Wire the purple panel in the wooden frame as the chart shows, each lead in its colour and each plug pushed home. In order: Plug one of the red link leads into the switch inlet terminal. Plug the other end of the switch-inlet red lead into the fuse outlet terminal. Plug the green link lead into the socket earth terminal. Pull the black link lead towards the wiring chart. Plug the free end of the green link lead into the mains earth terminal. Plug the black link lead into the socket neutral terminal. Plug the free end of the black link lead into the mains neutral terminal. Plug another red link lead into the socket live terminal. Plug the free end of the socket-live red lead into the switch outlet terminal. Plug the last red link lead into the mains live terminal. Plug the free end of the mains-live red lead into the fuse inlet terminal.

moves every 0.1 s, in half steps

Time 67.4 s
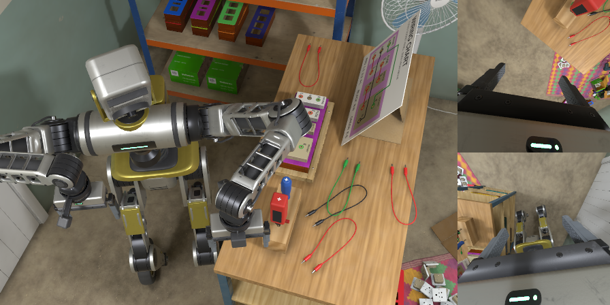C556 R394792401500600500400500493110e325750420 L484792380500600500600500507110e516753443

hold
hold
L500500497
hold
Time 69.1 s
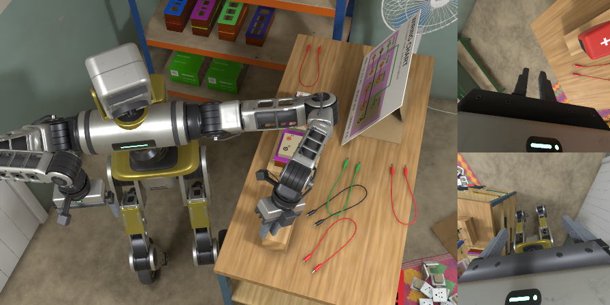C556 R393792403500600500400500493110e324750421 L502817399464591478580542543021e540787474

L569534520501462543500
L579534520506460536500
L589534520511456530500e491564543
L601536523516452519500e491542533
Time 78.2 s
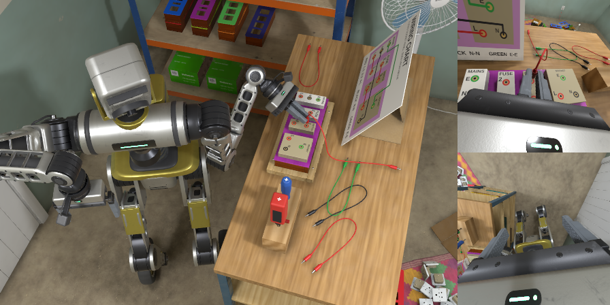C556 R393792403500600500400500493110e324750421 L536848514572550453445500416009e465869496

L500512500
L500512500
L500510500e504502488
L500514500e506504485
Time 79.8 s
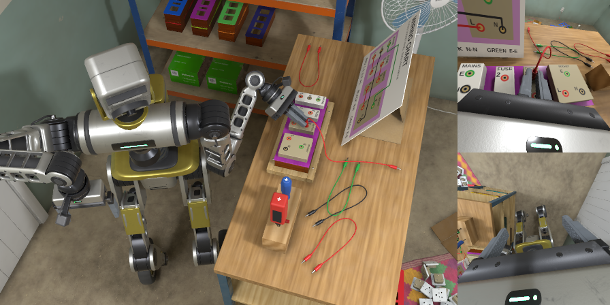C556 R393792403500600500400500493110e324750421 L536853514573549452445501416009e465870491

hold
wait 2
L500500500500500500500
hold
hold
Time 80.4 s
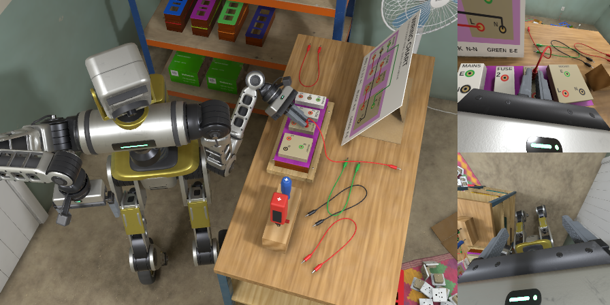C556 R393792403500600500400500493110e324750421 L536853514573549453445501416009e465870492

hold
L500500500500500500512
hold
hold
hold
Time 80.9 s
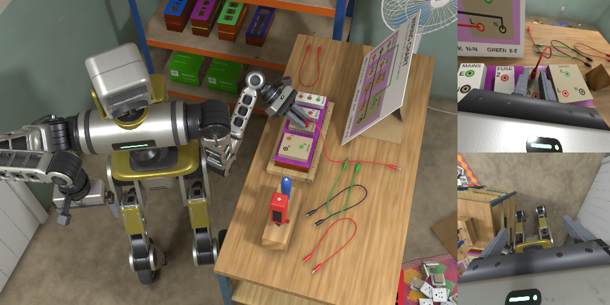C556 R393792403500600500400500493110e324750421 L536853514573549453445501416021e465870492

hold
L499498502500500503500
Le493498510
hold
hold
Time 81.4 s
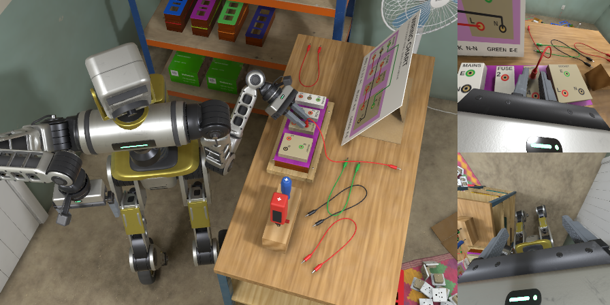C556 R393792403500600500400500493110e324750421 L536853514572550453445500416021e464869493

L500494500
L500468503e500494527
L502438504e502486556
L502412504e497474584
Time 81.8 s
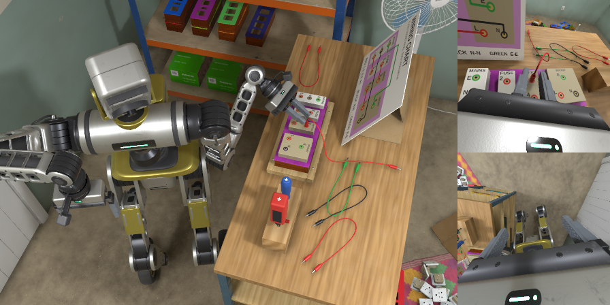C556 R393792403500600500400500493110e324750421 L536846514572550453445500416021e464868499

L502396501e497460604
L502386501e491440619
L502380501e489422622
L500382500e482404615
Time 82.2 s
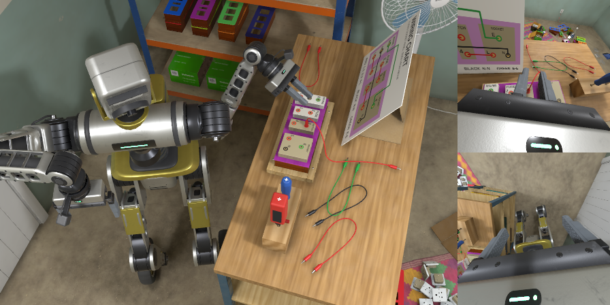C556 R393792403500600500400500493110e324750421 L537822515572551453445500416021e463855524

L500388500e477394601
L500404500e472398581
L500424500e483420554
L500456500
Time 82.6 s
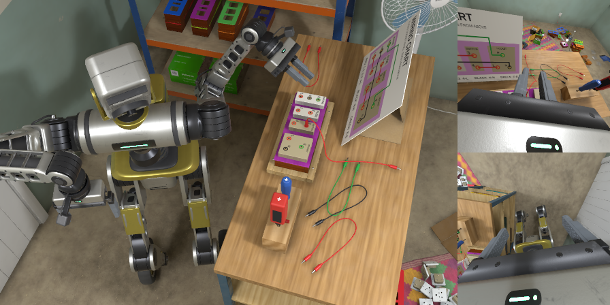C556 R393792403500600500400500493110e324750421 L536801514572551453445500416021e458834542

L500484500
hold
L500500503
B500500499
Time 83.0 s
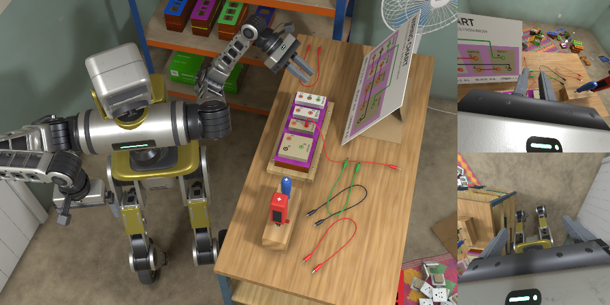C556 R393792403500600500400500493110e324750421 L536799514572550453445500416021e458832543

B500500491
B500500476
L500500497 B500500460
R497500500 B500500446
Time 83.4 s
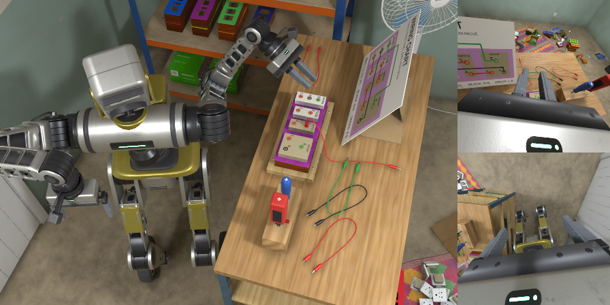C556 R389792404500600500400500498110e320750427 L538799508570550449441500419021e462832539

L501500498500502500500 B500500437
B500500433
L500500500 B500500434
B500500439
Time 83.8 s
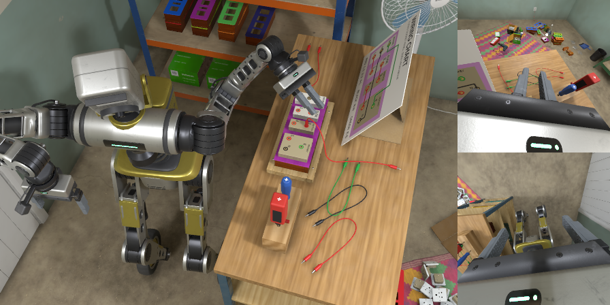C556 R371792410500600500402500519110e310750446 L539799480557550435425500434021e472832528

B500500449
B500500462
B500500479
R501500498 L500500503 B503500493
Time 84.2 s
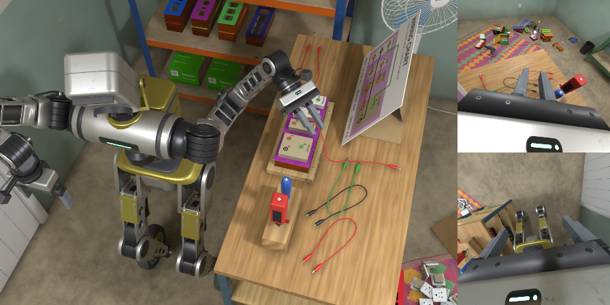C556 R363792415500600500405500531110e306750458 L538799465549550429417500444021e476832520

B514500500
B529500501
B543500501
B552500500
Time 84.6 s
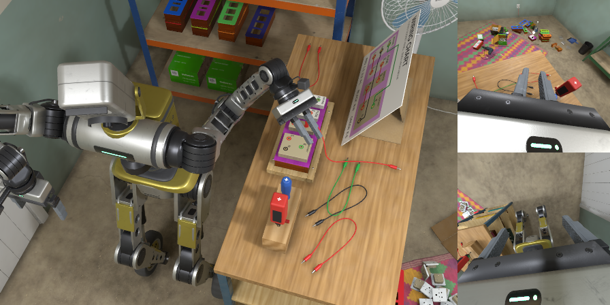C556 R359791405500600500405500531110e302750447 L534799455549550428417500444021e473832510

B555500500
B552500500
R502500501 B544500500
B532500500
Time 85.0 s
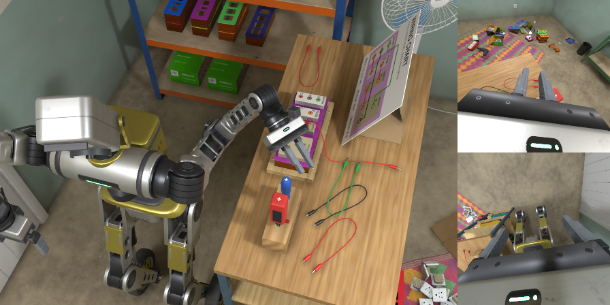C556 R352792383500600500405500531110e296750426 L527799433549550429417500444021e466832489

B516500500
B503500504
B497500514
B496500528
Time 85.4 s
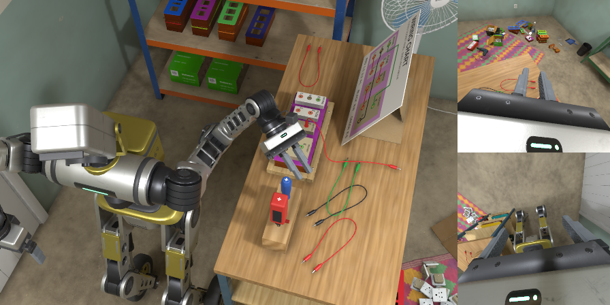C556 R353792379500600500404500529110e295750420 L526799432550550429418500442021e464832486

L500500500500498500500 B495500541
R501500498 B494500553
B494500562
L500500503 B493499569
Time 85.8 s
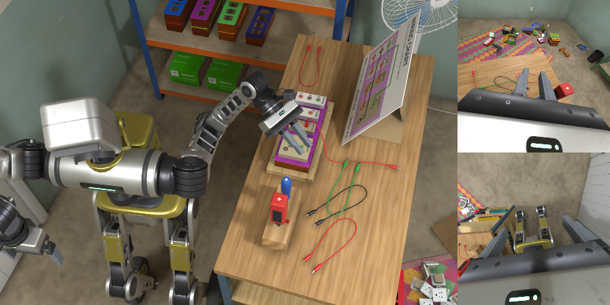C556 R365791375500600500401500514110e302750407 L529799454561550438429500430021e458832498

B492499572
R500500500 B492499573
B493499572
B493500568
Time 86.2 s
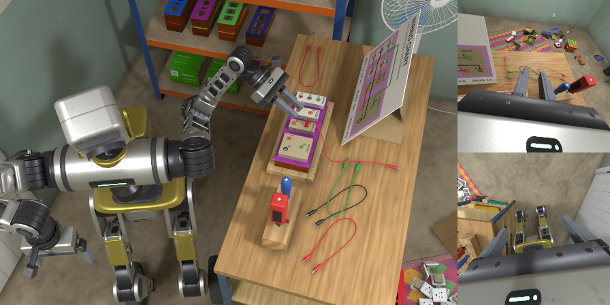C556 R383791373500600500400500492110e314750390 L525799486573550453446500416021e447832513

B494500560
B494500550
B496500539
L501500498 B497500526
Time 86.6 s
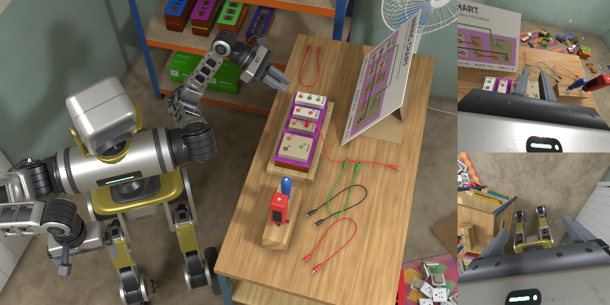C556 R396791374500600500403500477110e326750380 L519799508579550465460500408021e437832523

R498500499 B499500512
hold
L500500497
hold
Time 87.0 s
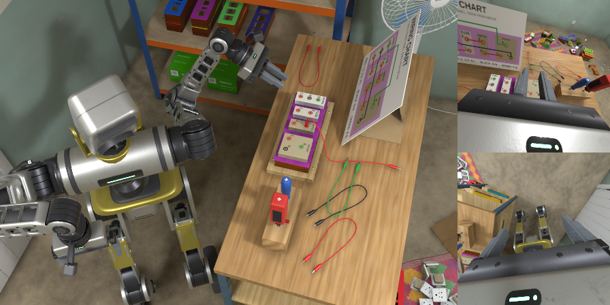C556 R398792374500600500403500475110e327750379 L518799511580550467462500408021e436832524

hold
hold
L511510495508512496500
L523520492517526490500
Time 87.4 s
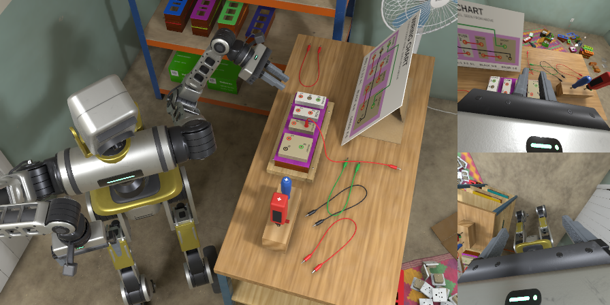C556 R398791374500600500403500475110e327750379 L518800510579550466459503409021e436833524

L531528491524536488500
L534532487529542484500
L538534485531546481500
L539536486532546479500e550524492
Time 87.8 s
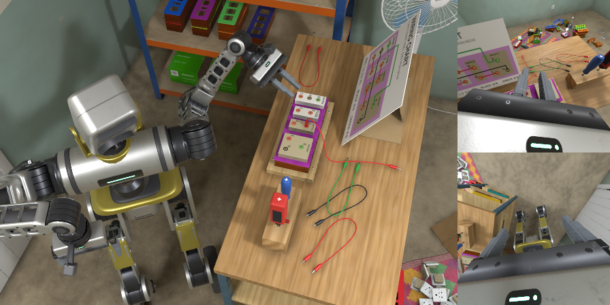C556 R398791374500600500403500475110e327750379 L527807507572549450433529432021e445838523

L539538486533546475500
L538540488533546472500
L537538490532542469500
L539536491532540466500
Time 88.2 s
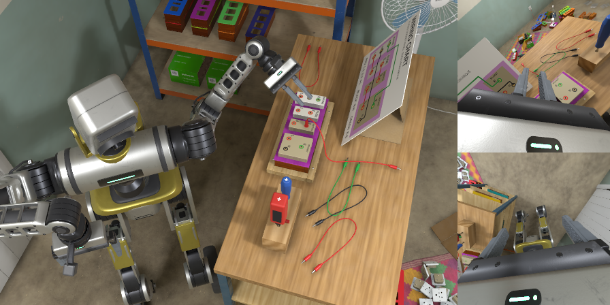C556 R398791374500600500403500475110e327750379 L534815505564548441425555463021e455843520

L536536491531538463500
L535536493529536459500
L533534494530532455500
L535532496529528452500
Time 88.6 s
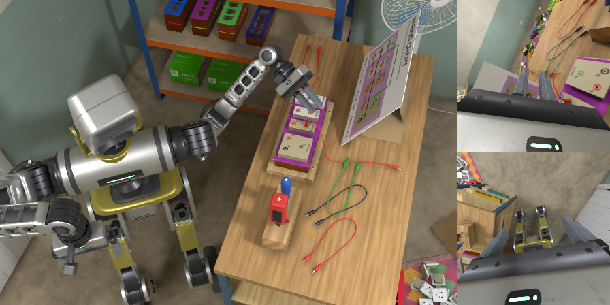C556 R398791374500600500403500475110e327750379 L543823503561542433444583501021e461847516

L535528496528524451500
L535522493527522448500e523528468
L536516491528518447500e524528466
L538512488530514448500
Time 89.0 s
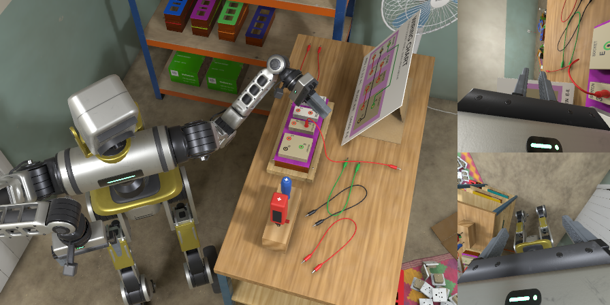C556 R398792374500600500403500475110e327750379 L551828502565532431481595526021e466853509

L543512484533510450500
L548512481537506452500
L553514474543504457500
L558518468548502463500
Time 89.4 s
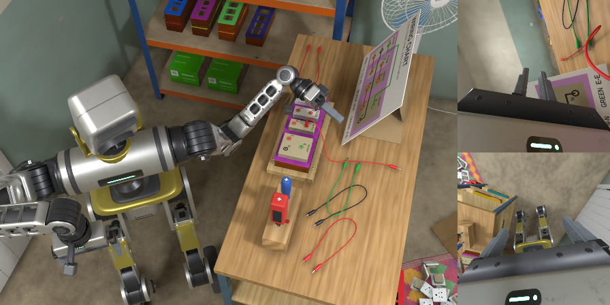C556 R398791374500600500403500475110e327750379 L561830497571527435511586549021e470857503

L564522459553502471500
L568524453555502478500
L570522447558502488500
L568520443560502496500
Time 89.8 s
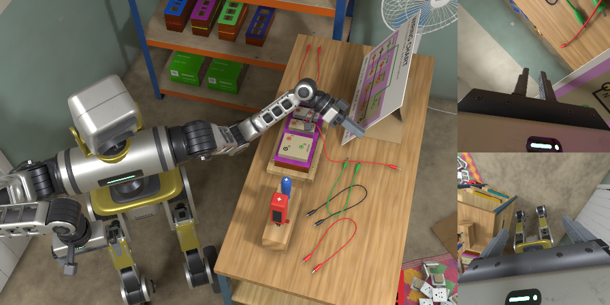C556 R398791374500600500403500475110e327750379 L577836486575542450526551582021e477855502

L566520442561504504500
L565522443561504512500
L565522448558504519500
L559524456555504527500
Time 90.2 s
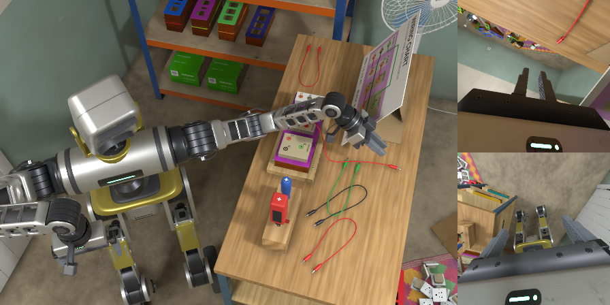C556 R398791374500600500403500475110e327750379 L590840475570564468526518595021e492844506

L553530474550502533500
L546540491545498540500
L536548508537496544500
L527552524530496544500
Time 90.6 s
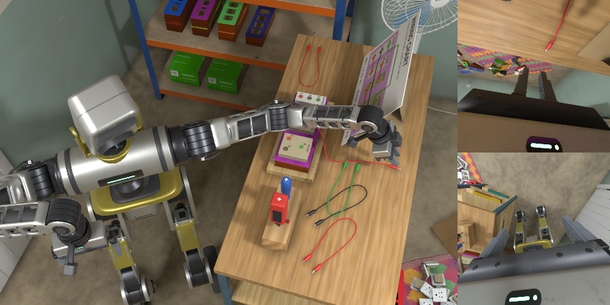C556 R398792374500600500403500475110e327750379 L601850473543590497525492596021e512826501

L515556533522494538500
L509556536515494530500
L508552537506496522500
L507542535502498511500
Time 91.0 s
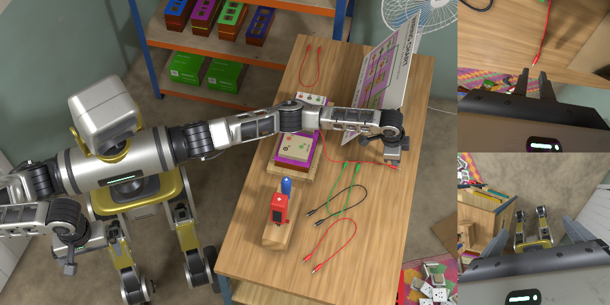C556 R398791374500600500403500475110e327750379 L603860480525597506525488596021e520817493

L504524522
L503508507500500500500
hold
hold
hold
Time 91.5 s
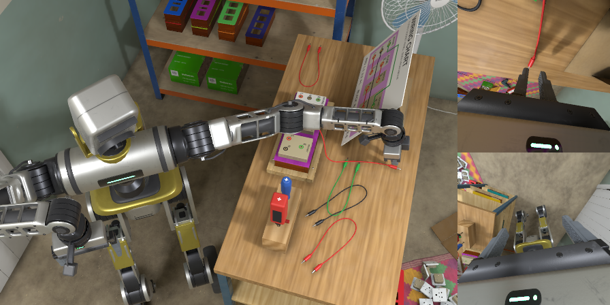C556 R398791374500600500403500475110e327750379 L604864483523597507525488596021e520817492

hold
L498512499
L498524499
L500532497
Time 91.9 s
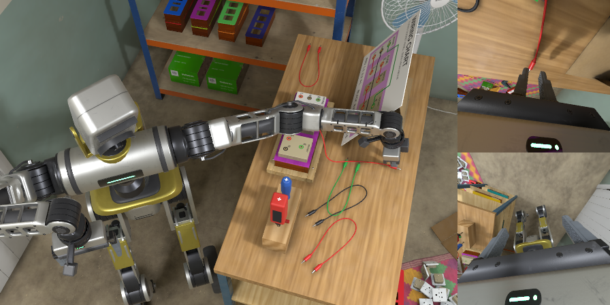C556 R398791374500600500403500475110e327750379 L604867482523597507525488596021e520818492

L500534497
L500532500498502499500
L500528500
L500520500
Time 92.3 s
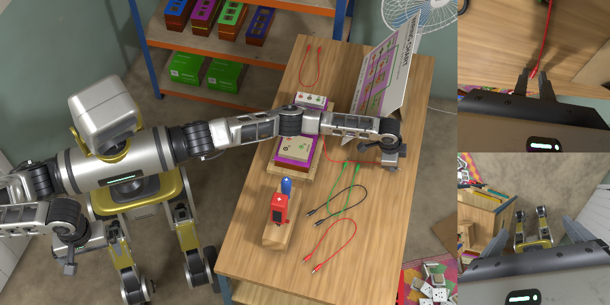C556 R398791374500600500403500475110e327750379 L604874482524597506525488596021e520820492

L500512500
L500506500
hold
hold
L500504500500500500479
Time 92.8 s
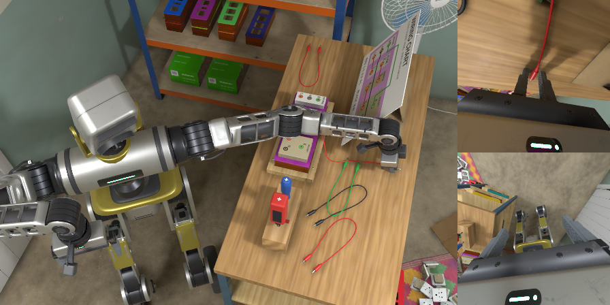C556 R398792374500600500403500475110e327750379 L604874482524597506525488596021e520820492

hold
hold
hold
L500500500
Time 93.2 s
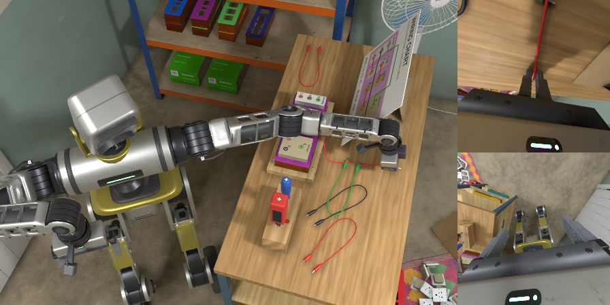C556 R398792374500600500403500475110e327750379 L604875482524597506526488596009e519820492

L495484497501498498500
L487464491501496496500
L472452477501494491500
L458446462499492484500
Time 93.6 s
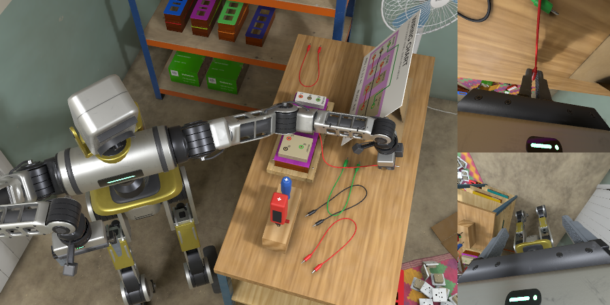C556 R398791374500600500403500475110e327750379 L600868479527596507523487596009e517822496

L443446452494490478500e453532548
L433448449490490473500
L428444453482490467500
L428436460472492463500
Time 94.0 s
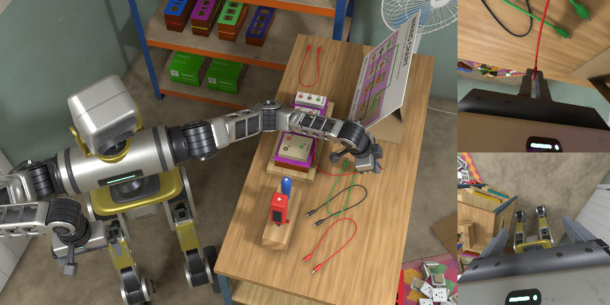C556 R398791374500600500403500475110e327750379 L585854468550587501512493599009e505831506

L430436481462494463500
L438438505453494466500
L447446529447496472500
L456456547444496479500
